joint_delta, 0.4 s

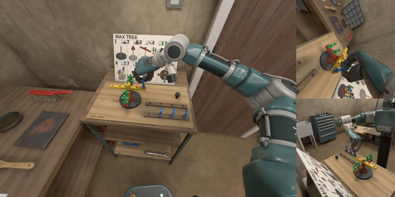R joints 84 44 -72 105 92 -59 -35, 554 -20 1032, 38 4 -93, 4 100 6, 5, tips 15 38 123, 24 59 125, 6 58 124, -10 42 56, -22 41 51. Torso joints 656. Camera 130 -10 1375, 66 -5 -75, -8 -100 0

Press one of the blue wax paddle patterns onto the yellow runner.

R504498502498504494501495t501516494i499493497m499492496r500500500l500500500
